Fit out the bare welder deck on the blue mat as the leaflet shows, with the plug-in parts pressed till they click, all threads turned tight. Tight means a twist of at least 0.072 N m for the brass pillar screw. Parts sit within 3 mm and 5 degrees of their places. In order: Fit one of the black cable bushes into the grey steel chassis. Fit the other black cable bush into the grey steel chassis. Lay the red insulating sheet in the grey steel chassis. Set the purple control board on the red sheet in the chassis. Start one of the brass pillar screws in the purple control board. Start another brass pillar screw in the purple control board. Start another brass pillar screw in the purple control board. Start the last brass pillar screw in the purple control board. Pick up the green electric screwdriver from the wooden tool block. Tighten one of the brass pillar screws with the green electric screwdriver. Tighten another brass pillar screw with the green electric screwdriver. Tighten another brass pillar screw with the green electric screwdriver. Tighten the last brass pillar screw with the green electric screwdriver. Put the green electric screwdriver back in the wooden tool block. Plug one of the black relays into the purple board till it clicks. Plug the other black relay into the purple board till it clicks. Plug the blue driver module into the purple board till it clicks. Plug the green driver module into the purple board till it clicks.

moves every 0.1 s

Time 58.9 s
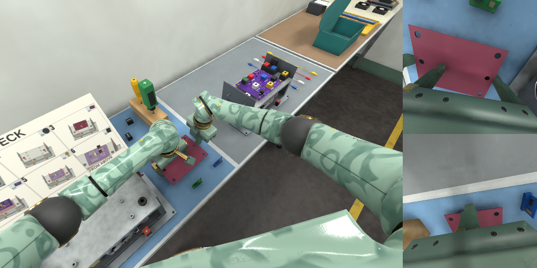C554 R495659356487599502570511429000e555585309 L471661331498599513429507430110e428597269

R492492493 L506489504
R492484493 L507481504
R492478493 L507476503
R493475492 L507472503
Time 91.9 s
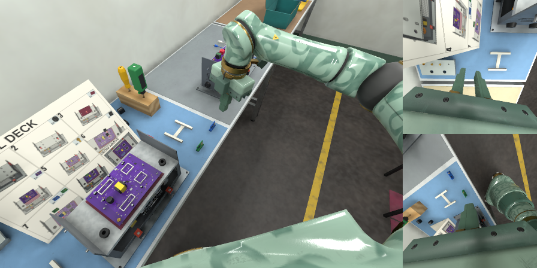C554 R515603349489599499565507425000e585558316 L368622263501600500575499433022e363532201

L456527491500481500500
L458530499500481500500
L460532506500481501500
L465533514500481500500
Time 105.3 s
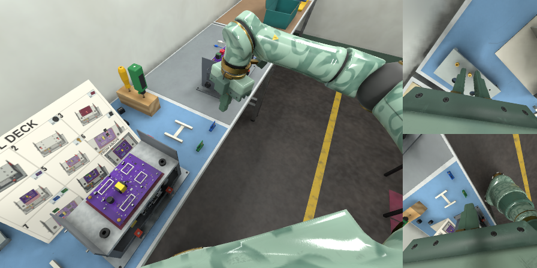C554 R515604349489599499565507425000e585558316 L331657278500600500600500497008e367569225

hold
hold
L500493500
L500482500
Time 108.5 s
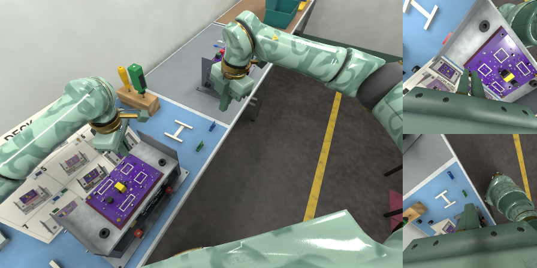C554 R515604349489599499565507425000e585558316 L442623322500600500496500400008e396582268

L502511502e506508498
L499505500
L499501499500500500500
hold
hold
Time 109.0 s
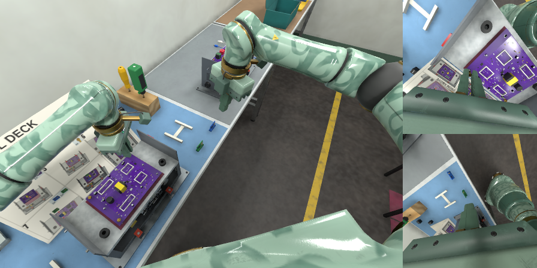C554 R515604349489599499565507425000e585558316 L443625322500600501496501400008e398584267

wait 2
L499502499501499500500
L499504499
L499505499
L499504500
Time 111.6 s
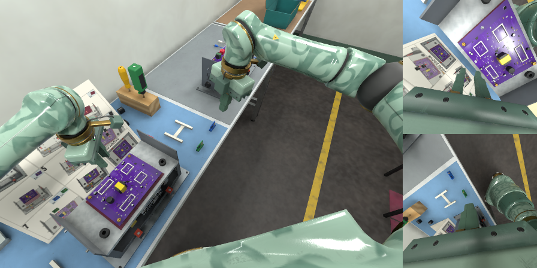C554 R515604349489599499565507425000e585558316 L427620311499600502514502401022e385580257

L456491463499476499500e464482457
L457493462499475500500e467481453
L457494461499475500500e471478451
L458496460499475499500
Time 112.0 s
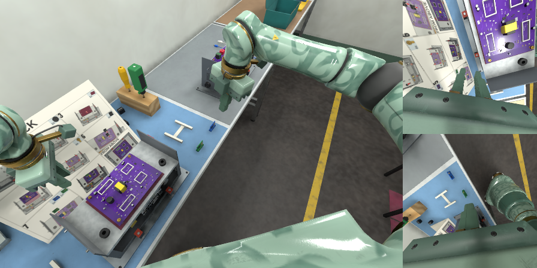C554 R515604349489599499565507425000e585558316 L408617295500600502549502413022e371572237

L458499460499475499500
L458500460499475499500
L458502460499475500500
L459505461499476500500
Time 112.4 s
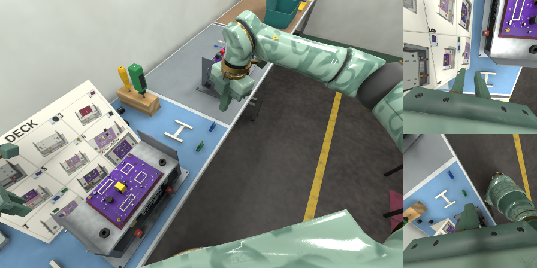C554 R515604349489599499565507425000e585558316 L390618278500600501578501437022e362555214

L458507463500476500500
L456509465500476500500
L454512469500476499500
L452515475500476499500
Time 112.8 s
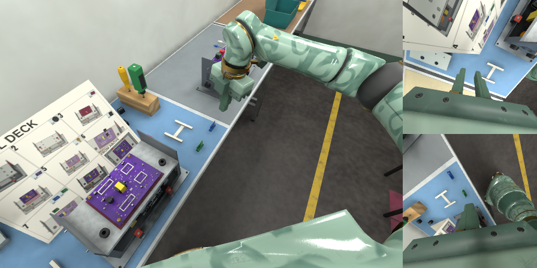C554 R515604349489599499565507425000e585558316 L370623264500600501595500469022e362532203

L451519483500476500500
L451522491500476500500
L451524501499476500500
L452525511499476500500
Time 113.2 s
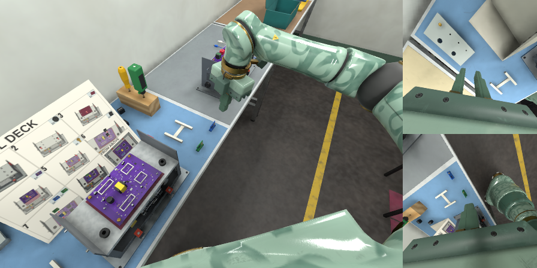C554 R515604349489599499565507425000e585558316 L349633262500600500600500505022e362534203

L455525521500476500500
L459524528500476500500
L463522532500476500500
L467520534500479501500
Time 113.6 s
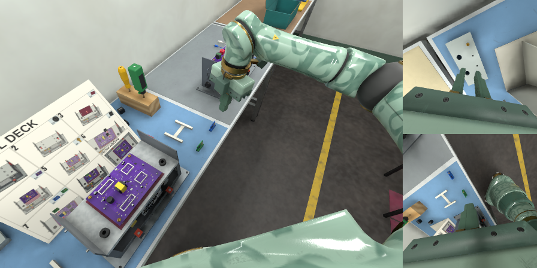C554 R515604349489599499565507425000e585558316 L331643273501600500592499540022e363557213

L474516532500487501500
L481514527
L490513518
L498512509
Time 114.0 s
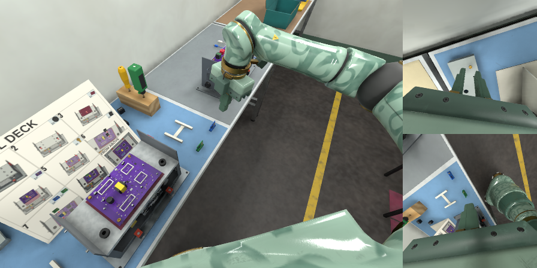C554 R515604349489599499565507425000e585558316 L323649282501600500588499547022e368570231

L501507504500500501500
hold
L501500501
hold
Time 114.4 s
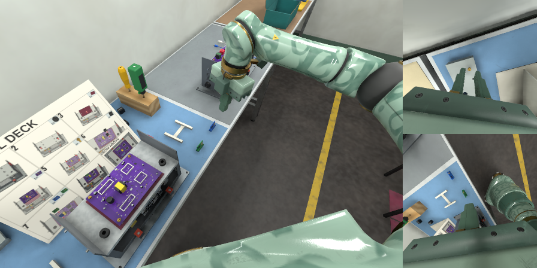C554 R515604349489599499565507425000e585558316 L323650283500600500588500547022e369571233

hold
L500507500
L500515500
L500515501
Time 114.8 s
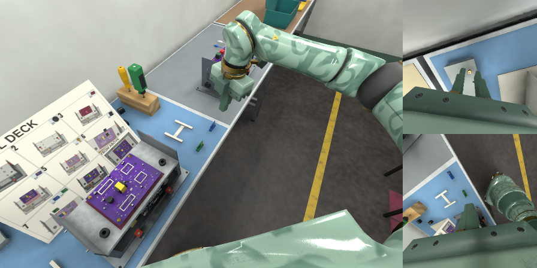C554 R515604349489599499565507425000e585558316 L323655283501600500588500547022e371573235

L500511501
L500506500
L500502499
hold
hold
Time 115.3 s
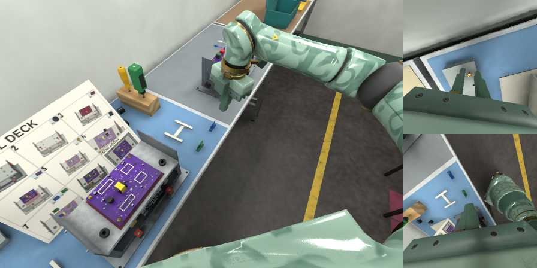C554 R515604349489599499565507425000e585558316 L323657283500600500588500547022e372574238

L500499500500500500478
hold
hold
hold
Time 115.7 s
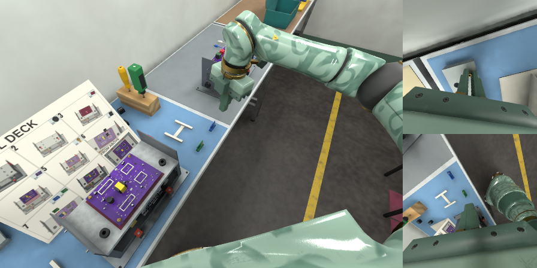C554 R515604349489599499565507425000e585558316 L323657283500600500588500547008e372574238

L501498500
L500488500
L501476497
L509472484500502500500e482477458
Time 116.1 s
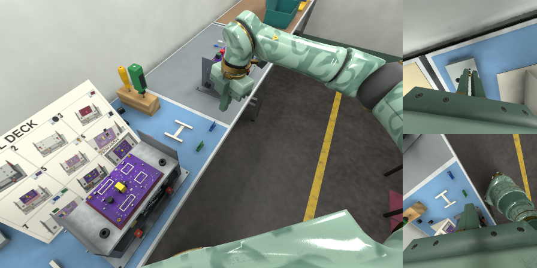C554 R515604349489599499565506425000e585558316 L324650282500600500588500547008e370572233

L520472471500505500500
L530470465500511499500
L535467468500518499500
L541466475500523499500
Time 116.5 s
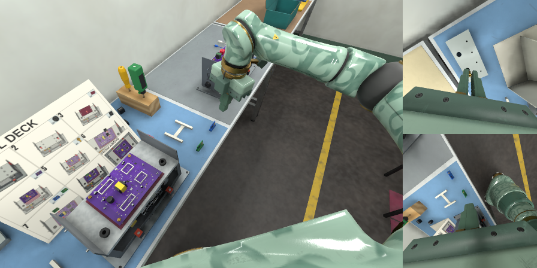C554 R515603349489599499565507425000e585558316 L336637269498600500596502528008e362553211

L545466482499523498500
L548467489499523498500
L549469497500523499500
L551471504500523499500
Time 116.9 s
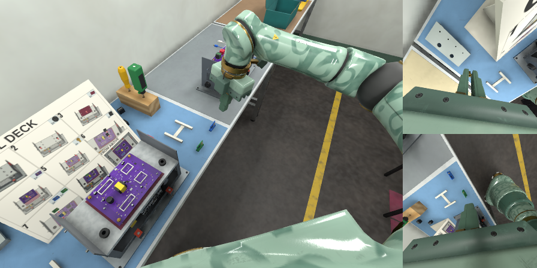C554 R515603349489599499565506425000e585558316 L357623265499600500600501494008e362533203

L551474509499523499500
L552478514499524499500
L552481518500523499500
L553484520500523500500
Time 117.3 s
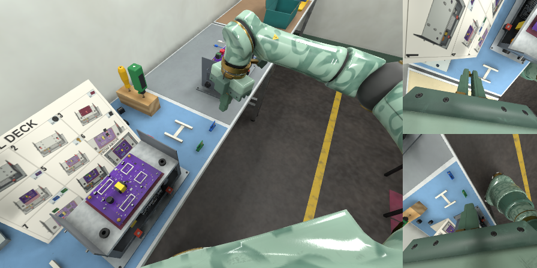C554 R515603349489599499565507425000e585558316 L380614271500600499592500460008e362536204

L552487521500523500500
L553490523500523499500e503557533
L553493525500523499500e508553544
L553495526500523500500e513546552
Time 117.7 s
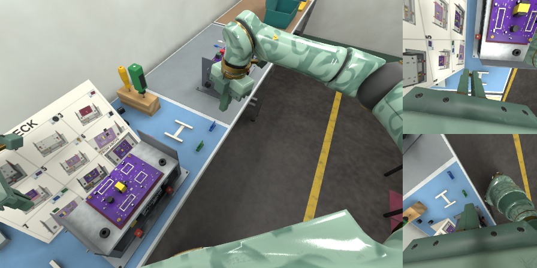C554 R515603349489599499565507425000e585558316 L403610282500600499573499431008e363559218

L552498525500523501500e518537555
L552501524500523500500e523530556
L553503524500522500500
L553506524500522500500
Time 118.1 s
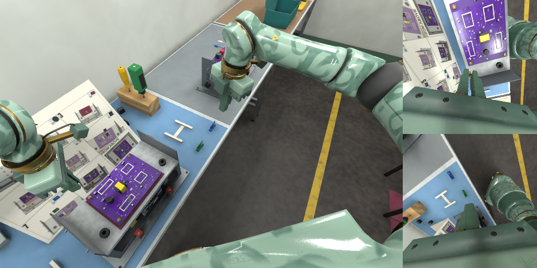C554 R515604349489599499565507425000e585558316 L425611292499600499545499411008e373572243

L552508523500523500500
L552511522500523499500e538521540
L552513521501522499500e541520536
L550514519501521499500e539514532
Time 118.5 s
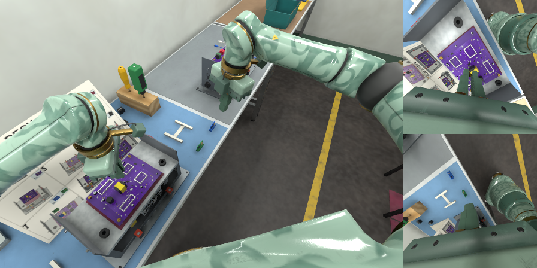C554 R515604349489599499565507425000e585558316 L448616302499600499513499401008e389580262

L547515517501520499500e540514526
L542515514500513499500e538516518
L534514511e533514511
L520515506
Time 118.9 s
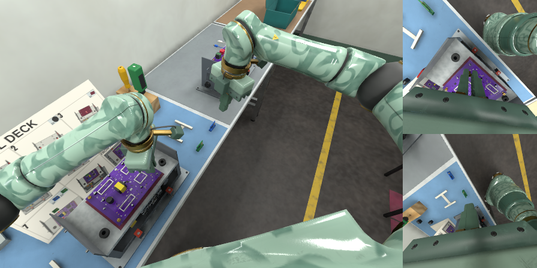C554 R515604349489599499565507425000e585558316 L465622308499600499496499400008e405585271

L508515502
L501510500
L499503500501500500500
hold
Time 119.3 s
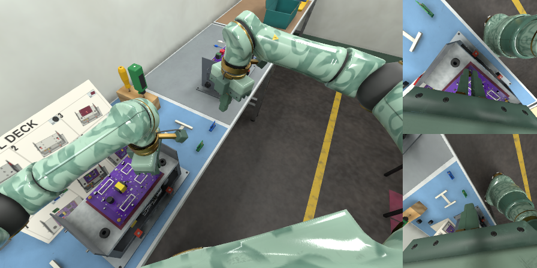C554 R515604349489599499565507425000e585558316 L466626308500600500497500400008e408589270

hold
hold
hold
L500502498498500500500
L500503496497500499500
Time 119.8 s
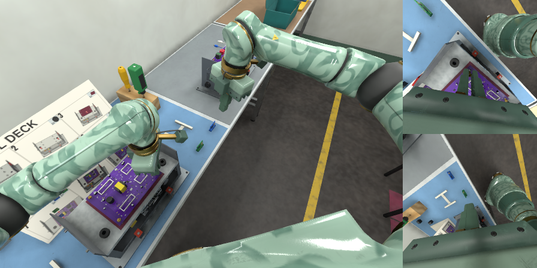C554 R515604349489599499565507425000e585558316 L466627308500600498497498400008e408589270

L500503497498500499500
L500504498499500500500
L501504500
L501504500
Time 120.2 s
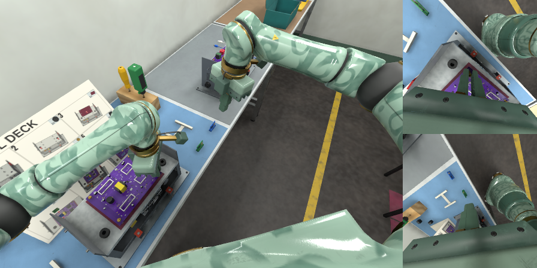C554 R515604349489599499565507425000e585558316 L466628307500600496497496400008e408589269

L500504500
L500505500
L500503499
hold
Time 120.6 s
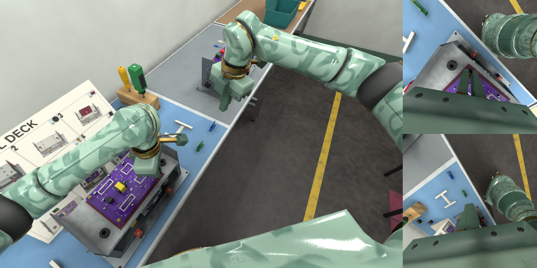C554 R515604349489599499565507425000e585558316 L466630307500600496497496400008e409591268

hold
hold
L500500500500500500514
hold
hold
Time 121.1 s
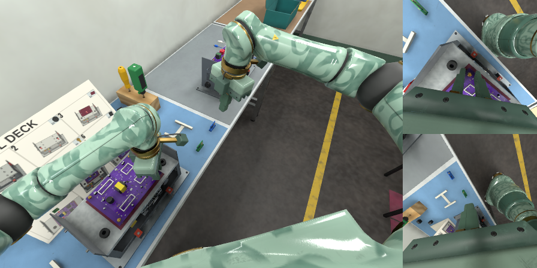C554 R515604349489599499565507425000e585558316 L466630307500600496497496400022e409591268

hold
L499493499
L497481498
L489473491500497500500e481481506
